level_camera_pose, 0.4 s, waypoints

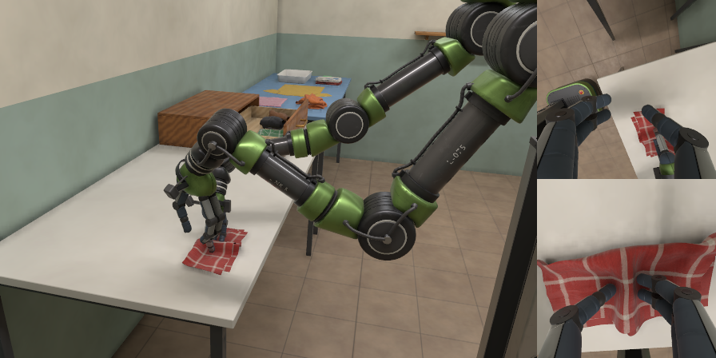R -129 625 1086, 0 100 0, 23 0 97, 28, tips 0 -23 145, 12 22 146, -12 22 146. L -136 455 844, -1 100 0, -81 -1 59, 41, tips 0 30 146, 12 -29 147, -12 -28 147. Base. Camera 642, 1 37 93, 100 -3 0
R468656522500600500523500597028t500500500i500500500m500500500 L466614461499600500419499559041t500500500i500500500m500500500 B500500500

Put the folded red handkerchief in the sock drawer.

R468657522500600500523500597017t500506500i500494500m500494500 Lm500501500
